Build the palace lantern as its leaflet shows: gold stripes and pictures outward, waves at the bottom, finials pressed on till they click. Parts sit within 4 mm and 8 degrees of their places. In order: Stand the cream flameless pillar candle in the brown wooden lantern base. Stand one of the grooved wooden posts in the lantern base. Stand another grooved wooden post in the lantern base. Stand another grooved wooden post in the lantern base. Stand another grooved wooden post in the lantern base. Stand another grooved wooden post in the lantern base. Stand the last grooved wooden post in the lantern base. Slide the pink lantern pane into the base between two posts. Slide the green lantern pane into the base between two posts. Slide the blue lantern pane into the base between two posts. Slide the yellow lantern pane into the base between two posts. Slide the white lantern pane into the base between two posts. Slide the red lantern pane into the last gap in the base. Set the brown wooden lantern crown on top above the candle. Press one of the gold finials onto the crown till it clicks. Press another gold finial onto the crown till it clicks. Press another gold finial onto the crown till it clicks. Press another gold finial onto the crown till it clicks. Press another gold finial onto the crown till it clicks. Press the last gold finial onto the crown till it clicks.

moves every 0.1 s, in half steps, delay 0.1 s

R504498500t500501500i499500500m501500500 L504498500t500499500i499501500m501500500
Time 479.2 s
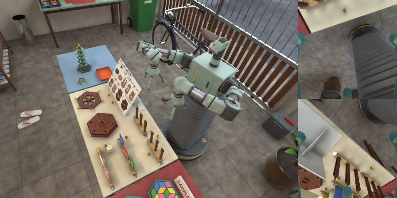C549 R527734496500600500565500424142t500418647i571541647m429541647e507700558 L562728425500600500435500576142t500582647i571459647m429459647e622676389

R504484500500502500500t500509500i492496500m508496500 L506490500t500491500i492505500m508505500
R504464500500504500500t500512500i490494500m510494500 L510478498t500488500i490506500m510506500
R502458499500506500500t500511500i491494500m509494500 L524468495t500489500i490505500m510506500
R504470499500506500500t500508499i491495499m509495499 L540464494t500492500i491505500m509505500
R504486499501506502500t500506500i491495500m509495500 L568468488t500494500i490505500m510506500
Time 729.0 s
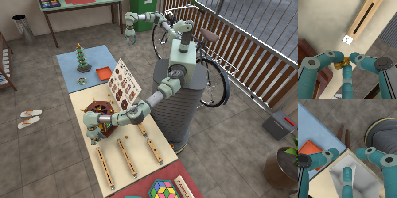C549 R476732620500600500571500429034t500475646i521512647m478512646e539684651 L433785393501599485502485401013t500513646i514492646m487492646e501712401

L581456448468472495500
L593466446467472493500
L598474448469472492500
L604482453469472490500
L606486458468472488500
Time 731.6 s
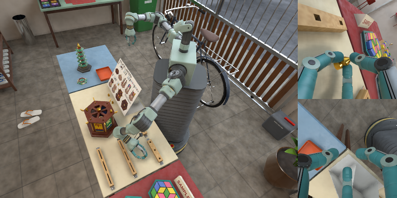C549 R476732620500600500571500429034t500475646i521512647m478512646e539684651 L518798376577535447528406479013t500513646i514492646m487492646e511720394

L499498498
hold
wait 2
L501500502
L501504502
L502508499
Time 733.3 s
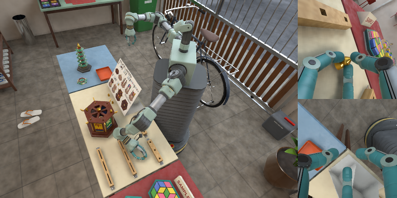C549 R476732620500600500571500429034t500475646i521512647m478512646e539684651 L518801376577535447528406479014t500514647i513492646m487493646e511723395

hold
hold
Lt500497499i497502499m504501499
Lt500499500i499501500m501500500
L501496502t500501500i501500500m499500500
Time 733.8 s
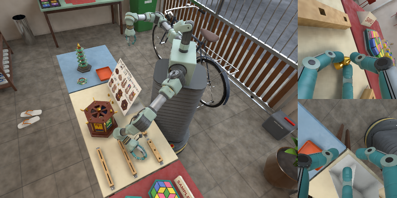C549 R476732620500600500571500429034t500475646i521512647m478512646e539684651 L518801376577535447528406479014t500514647i514492646m487493646e511723395

Lt500502500i502499500m498499500
Lt500504500i503498500m497498500
L502498499t500506500i504497500m496498500
Lt500509500i506496500m494496500
hold
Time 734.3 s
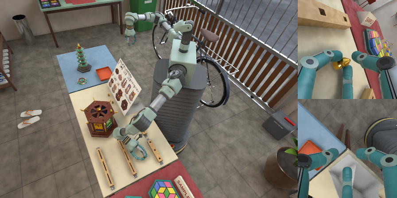C549 R476732620500600500571500429034t500475646i521512647m478512646e539684651 L517801376577535447528406479021t500518647i517491647m484491647e511723395

hold
hold
hold
hold
L503472501503500501500
L503450501505500507500
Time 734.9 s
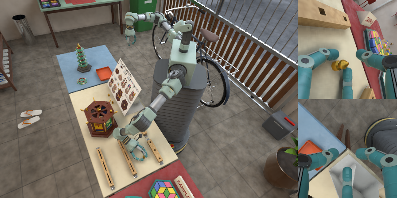C549 R476732620500600500571500429034t500475646i521512647m478512646e539684651 L517801376577535447528406479033t500525647i522488647m479488647e511723395

L504448499510500515500
L504466499515500524500
L504480499519500529500
L504484500520500531500
L504484500520500531500
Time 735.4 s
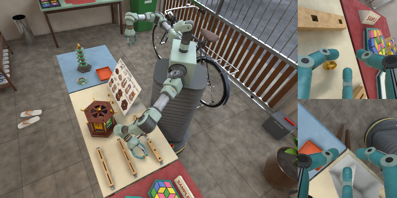C549 R476732620500600500571500429034t500475646i521512647m478512646e539684651 L517794376571549451540413470033t500525647i522488647m479488647e519712386

L502486499522500530500
L502488499522500530500
L504492499522500530500
L504494499520500531500
L504494499520498531500
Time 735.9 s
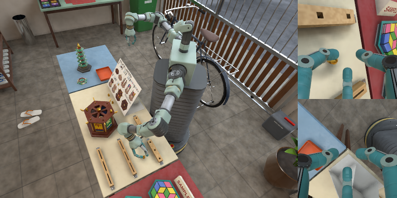C549 R476732620500600500571500429034t500475646i521512647m478512646e539684651 L517792376557572461558431457034t500525647i522488647m479488647e534704378

L504494500520498531500
L504496499523500532500
L506496498523500532500
L504498499523500532500
L504498500521500533500
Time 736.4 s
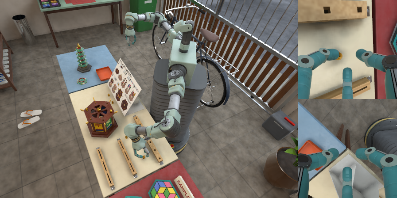C549 R476732620500600500571500429034t500475646i521512647m478512646e539684651 L517792376537589475572455448034t500525647i522488647m479488647e549697373

L504500500521500533500
L504502499520500531500
L504506499522500530500
L504508499522500530500
L506506498520500531500e560496501
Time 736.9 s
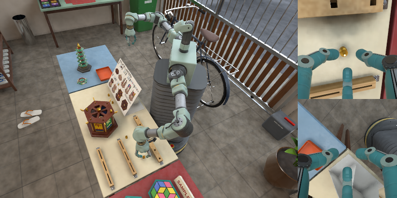C549 R476732620500600500571500429034t500475646i521512647m478512646e539684651 L517794376514599490580483442034t500525647i522488647m479488647e563692372

L504502499515500522500
hold
hold
L501498502
hold
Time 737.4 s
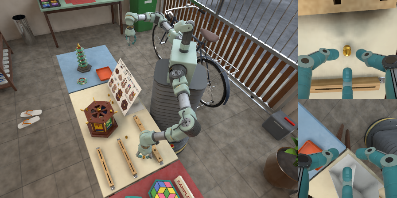C549 R476732620500600500571500429034t500475646i521512647m478512646e538683651 L517795376500600500581500442034t500525647i522488647m479488647e572691372

hold
hold
L504498500
L505498502
hold
hold
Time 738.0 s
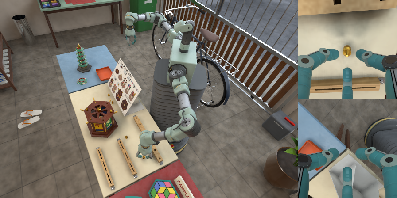C549 R476732620500600500571500429034t500475646i521512647m478512646e538683651 L517795376500600500581500442034t500525647i522488647m479488647e572691372

hold
L502516499
L500532500t500495500i496502500m504502500
L500540500t500494500
L500534500t500494500i496502500m504502500
L502522499t500494500i495503500m505502500
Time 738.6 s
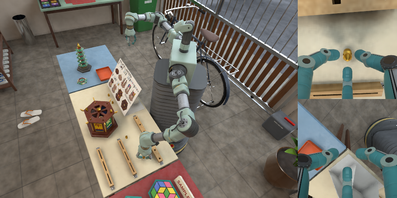C549 R476732620500600500571500429034t500475646i521512647m478512646e538683651 L517800376500600500581500442028t500521647i519489647m481489647e568693372

Lt500494500m504502500
Lt500494500i495503500m504503500
Lt500494500i495503500m505503500
Li495503500
Lt500499499i500500499
